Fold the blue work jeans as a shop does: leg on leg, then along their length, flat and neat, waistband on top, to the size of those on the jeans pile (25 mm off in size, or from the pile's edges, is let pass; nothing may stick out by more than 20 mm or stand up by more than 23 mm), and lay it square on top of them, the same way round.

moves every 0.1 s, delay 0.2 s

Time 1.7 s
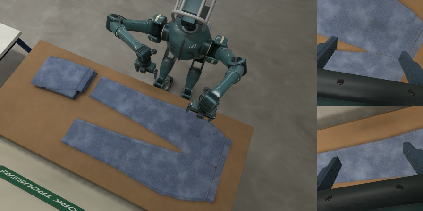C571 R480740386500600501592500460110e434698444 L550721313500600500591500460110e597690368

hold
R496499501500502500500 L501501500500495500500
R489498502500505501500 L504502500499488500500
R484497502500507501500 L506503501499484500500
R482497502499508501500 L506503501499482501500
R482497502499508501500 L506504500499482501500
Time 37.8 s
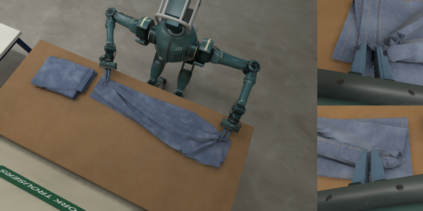C571 R405780395486549414401500516006e412753517 L604787290466557425409500541019e650747402

L511501497
L512501497500500500524
L510501499
L507501502
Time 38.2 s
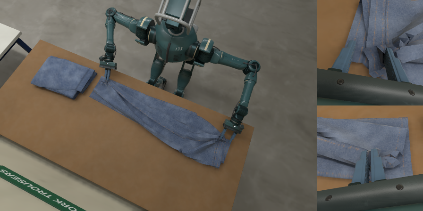C571 R405780395486549414401500516006e412753517 L609787289466557425409500541055e650747401

L506501508
L506501512e503509515
L507500515e503511518
L508500516e502511517
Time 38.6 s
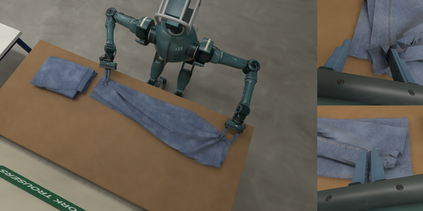C571 R405780395486549414401500516006e412753517 L612788291466557425409500541066e650748403

L508500516
L508500516
L507498516
L506494516
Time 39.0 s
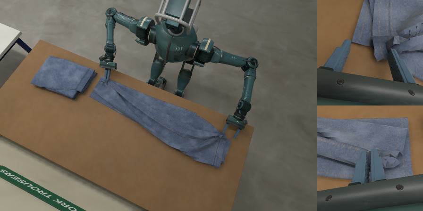C571 R406780395486549414401500516006e412754517 L615788297467557425409500541066e651752411

L503483516504500498500
L497471514509500496500
L487462508512500494500e500489483
L477460502513500494500
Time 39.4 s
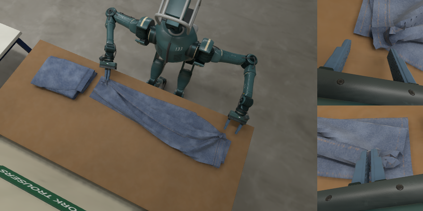C571 R406780395486549414401500516006e412754517 L617783304468561427409500541066e651754417

L470460496513500494500
L465464492513500494500
L459468487513500494500
L458475486512500494500
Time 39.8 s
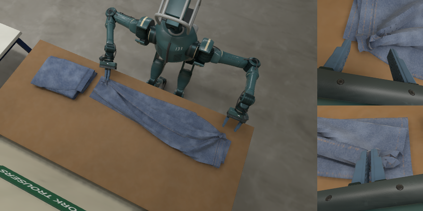C571 R405780395486549414401500516006e412753517 L607767304473575440409500541066e651747406

L471485490508500496500
hold
hold
hold
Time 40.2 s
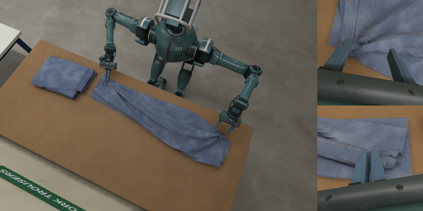C571 R405780395486550414401500516006e412753517 L593758300479585452409500541066e644737386

L498500500
L492500499501500499500
L485501497503500499503
L480501496504500498500
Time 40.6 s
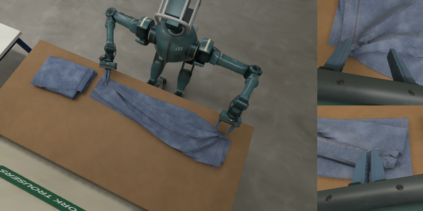C571 R405780395486549414401500516006e412753517 L592758300479585452409500541066e644736386

L477502496504500498503
L473503496505500497500
L470504496506501497500
L466505495507500497500
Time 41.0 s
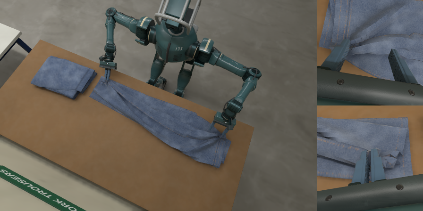C571 R405780395486549414401500516006e412753517 L584759298481588457409500541070e640733379

L462506495508500497505e472486473
L459508495508500496500e467484472
L459509494508500496503e464486473
L459511495509500496500
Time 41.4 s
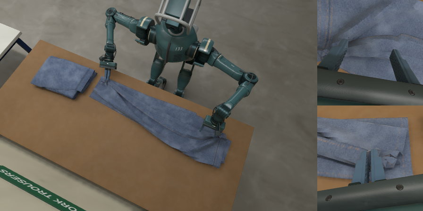C571 R405780395486550414401500516006e412753517 L569761296485593467409500541075e630728368

L459512495509500496503
L461513496509500496500
L464514497509500496503
L469515497509500496500
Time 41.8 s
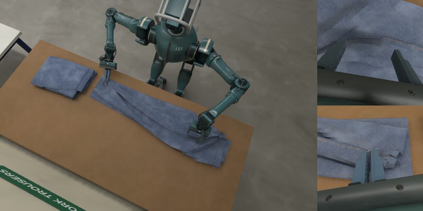C571 R405780395486550414401500516006e412754517 L551766293491597479409500541081e614724357

L472516498508501496500
L476516498507501496500
L479515499506500497504
L483513498505500498500
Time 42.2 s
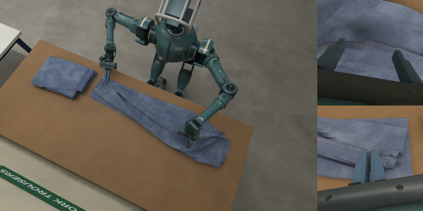C571 R405780395486550414401500516006e412754517 L539773292496600492409500542084e596724349

L486510499504500498500
L491506500
hold
hold
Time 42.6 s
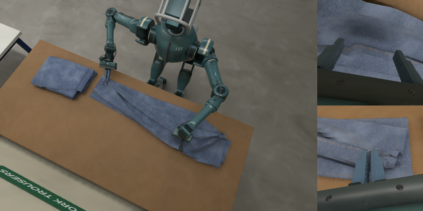C571 R405780395486550414401500516006e412754517 L532778292500600500409500541088e584726347

hold
hold
L500500499
L500499498
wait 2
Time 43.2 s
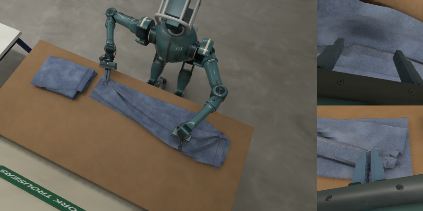C571 R405780395486549414401500516006e412754517 L531778291500600499409500541088e583726346

hold
L499513502501500500500
L499525504
L500530503
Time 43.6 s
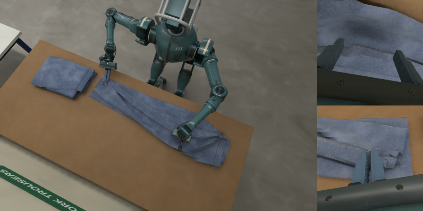C571 R405780395486549414401500516006e412754517 L531778291500600499409500541088e583726346

L500525501
L500519500
L500513500
L501508502
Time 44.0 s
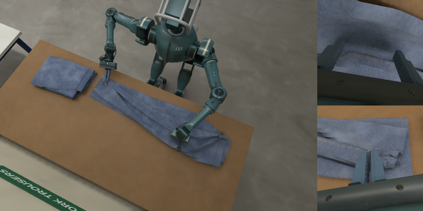C571 R405780395486549414401500516006e412754517 L531789292500600500409500541088e584731346

L502505505
L505502509
L506501512
L507500513
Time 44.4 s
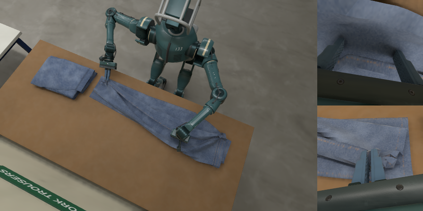C571 R405780395486549414401500516006e412754517 L532792294500600500409500541088e585732346

L506500513e514495503
L506499514
L506499514
L506500514
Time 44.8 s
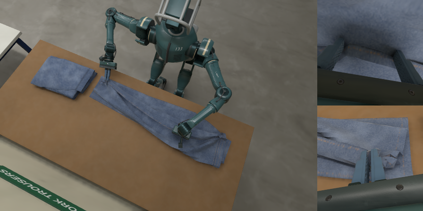C571 R405780395486549414401500516006e412754517 L534792299500600500409500541088e591732347

L506500513
L506500513
L507500513
L507500514
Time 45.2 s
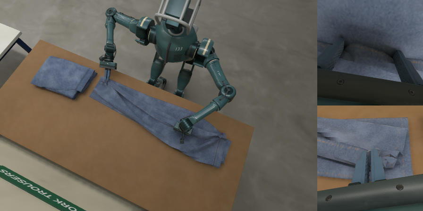C571 R405780395486549414401500516006e412754517 L537792305500600500409500541088e597731349

L506500514
L506500513
L506500513
L506500513
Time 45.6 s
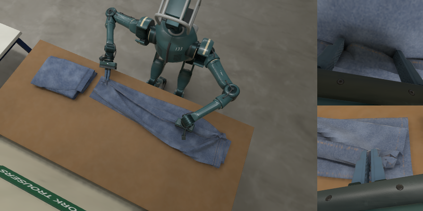C571 R405780395486549414401500516006e412754517 L539792311500600500409500541088e603731350

L506500514
L506500514
L506500512
L504500508
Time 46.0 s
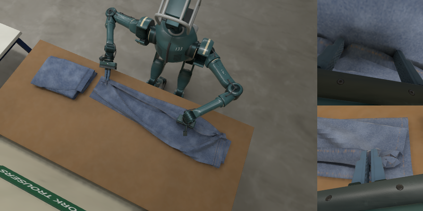C571 R405780395486549414401500516006e412754517 L542792316500600500409500541088e607731352

hold
hold
hold
L502500505
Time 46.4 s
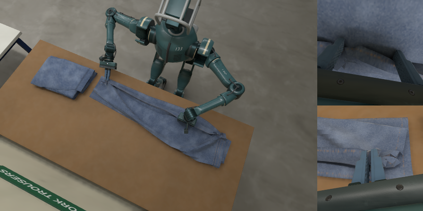C571 R405780395486549414401500516006e412754517 L543792319500600500409500541088e610731354

L505500511
L507500514
L507500514
L506499513
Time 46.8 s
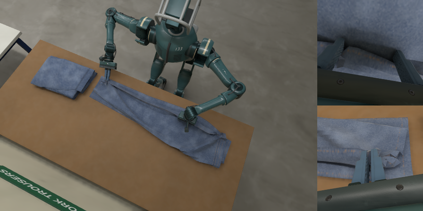C571 R405780395486549414401500516006e412754517 L544792322500600500409500541088e612731354

L506499513
L506500513
L506500513
L506499514e509497506
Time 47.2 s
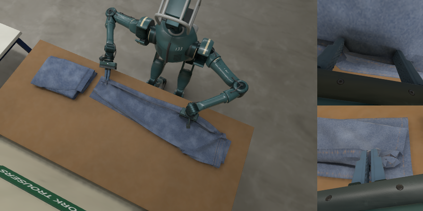C571 R405780395486549414401500516006e412754517 L547792328500600500409500541088e616731357

L507499514
L507500514
L507501513
L506500513
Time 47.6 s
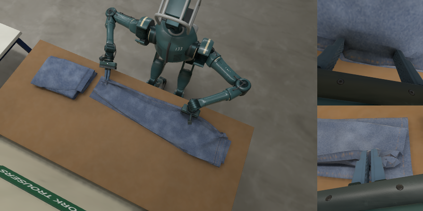C571 R405780395486549414401500516006e412753517 L550792333500600500409500541088e620731359

L506499513
L506499513
L506499513
L506497514
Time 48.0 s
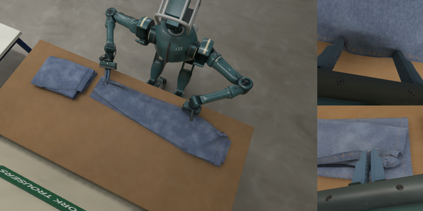C571 R405780395486549414401500516006e412753517 L552792339500600500409500541088e623731362

L507494514499500500500
L507488514496500501500
L508481512493500503500
L510473505491500505500
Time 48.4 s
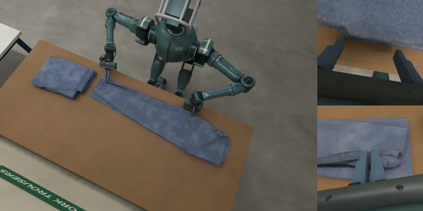C571 R405780395486550414401500516006e412753517 L555790345500600499409500541088e627732365

L512467497489500506500
L516465488487500506500
L520466480487500506500
L524470470487500506500
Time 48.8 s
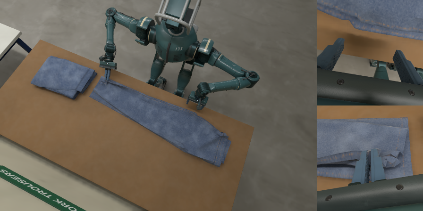C571 R405780395486549414401500516006e412753517 L559778346492598484409500541088e635732373

L526475463488500506500
L527481459487500506500
L524486460488499505500
L515493474492499503500
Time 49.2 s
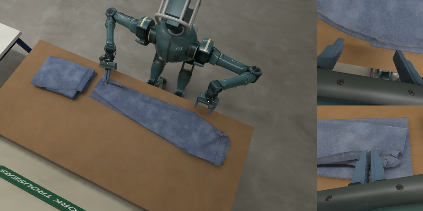C571 R405780395486549414401500516006e412753517 L570766333484593466409499541088e642735383

L506498490
hold
hold
hold
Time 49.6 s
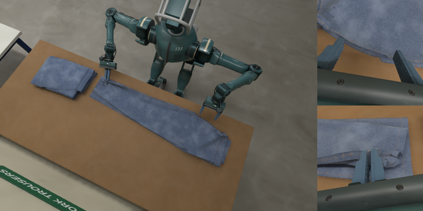C571 R405780395486549414401500516006e412753517 L575763324481588457409500541088e645738388

hold
hold
L499501501
hold
L499500500
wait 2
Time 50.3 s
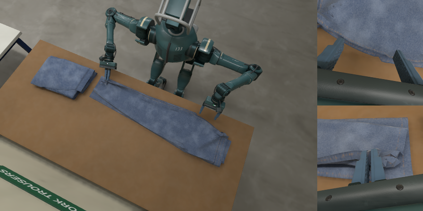C571 R405780395486549414401500516006e412753517 L575763324481588457409500541088e645738388

R499496497501500500500 L502500499
R498493494502501500500 L504500497
R498491493502502499500 L505501496
R498490493502503499500 L504501496501500500500
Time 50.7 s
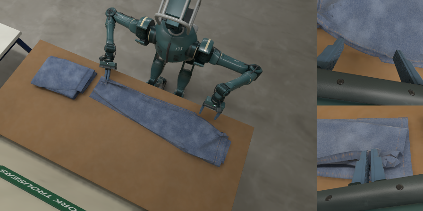C571 R405779394486550415401500516006e411753517 L575763324481588457409500541088e645738388

R498490492 L505501497
R498490491501502500500 L505501496
R497490491502503500500 L505501496
R497489490502503500500 L505501495
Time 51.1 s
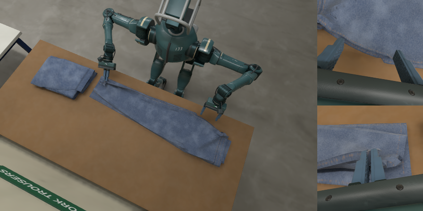C571 R405776391484552416402500519006e407751512 L577764322481589458409500541088e645738388

R497489489502503499500 L506501495501500499500
R497489488502503499500 L506501495
R497488487502503500500 L506501494
R497487486502503500500 L507501493
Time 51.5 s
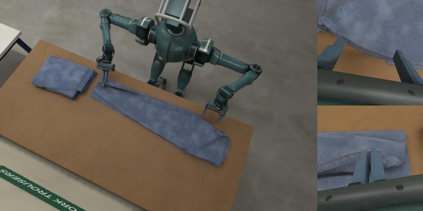C571 R404771387481555419403500523006e403746506 L579764320481589459409500541088e645738389

R497487484 L507501493501500500500
R496487482501501500500 L508502493
R496487480 L508502492
R496486479 L508502492501500499500
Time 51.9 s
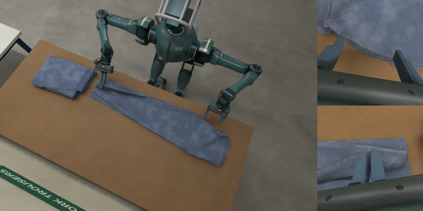C571 R402766381478557421404500527006e399740498 L582764318482590459409500541088e645738389

R495487478 L508502492
R495488476 L508502491
R495490474 L509502491501500500500
R495492473e498480473 L509503490
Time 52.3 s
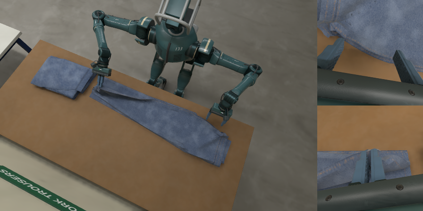C571 R401761372478558422404500527006e396733488 L586765314482590461409500541088e645738388

R496494471e499480471 L509503490501500499500
R496494470 L509503490501500499500
R495498473 L509502490
R493503479 L508503490501500499500
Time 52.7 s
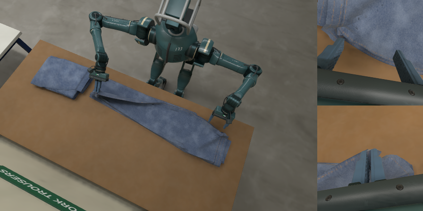C571 R399757361477558422404500527006e395726477 L589767310483591462409500541088e645738387

R493513488 L508503491502500499500
R493522497 L508503491
R496524508 L508503491501500499500
R499521517 L508503490502500499500
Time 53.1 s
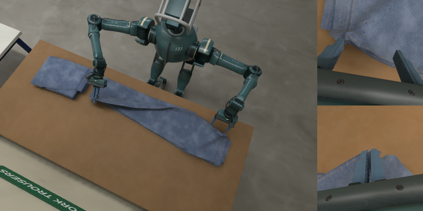C571 R397758351477558422404500527006e395723468 L593768306484592464409500541088e644737386

R500517521 L507503491
R501516522 L506503491501500499500
R502515521 L506503491501500499500
R502514520 L506503491502500499500
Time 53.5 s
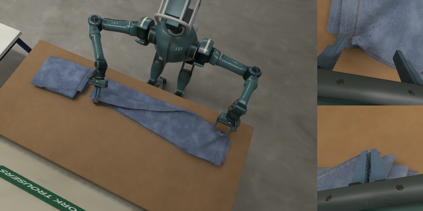C571 R396767357477557421404500527006e394728474 L596769302484593466409500541088e642737383

R502512518 L506503492
R502511518 L505503493501500499500
R503510517 L504503493e497495496
R503509515 L504502493501500500500
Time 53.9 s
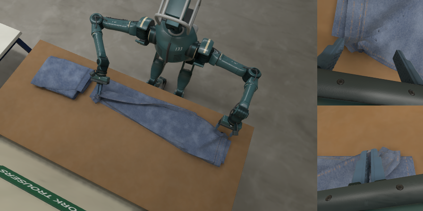C571 R396773365477557421404500528006e394733482 L599770299486594468409500541088e641736381

R503508514 L504502493501500500500
R503508514 L504503494
R503507512 L503502495501500499500
R503507511 L503502495
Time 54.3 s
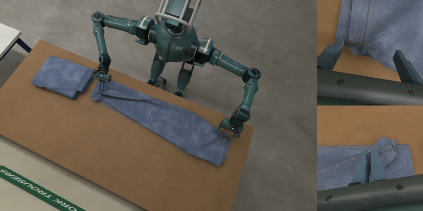C571 R397777372477557421404500528006e396735488 L601771296486594470409500541088e640735379

R503506511 L503502495
R503505511 L503502495501500500500
R503505510 L503502496
R503505509 L502502496501500499500
